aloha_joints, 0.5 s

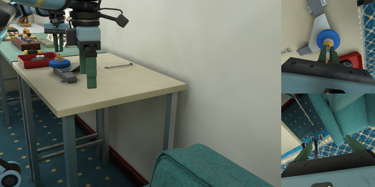R joints 21 117 21 118 118 -86 35, 394 -391 186, 0 0 -100, 0 -100 0, 110. L joints 141 72 -96 134 -75 96 133, 360 301 119, 0 1 -100, -94 35 1, 12. Torso joints 366. Base. Camera 304 -1033 380, 31 88 -35, 95 -32 3
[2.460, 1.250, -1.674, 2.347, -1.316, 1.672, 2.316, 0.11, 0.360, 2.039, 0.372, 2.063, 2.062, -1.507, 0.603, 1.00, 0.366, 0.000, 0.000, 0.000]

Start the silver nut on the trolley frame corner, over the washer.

[2.436, 1.256, -1.685, 2.359, -1.344, 1.653, 2.321, 0.00, 0.358, 2.038, 0.371, 2.064, 2.061, -1.506, 0.603, 1.00, 0.366, 0.000, 0.000, 0.000]
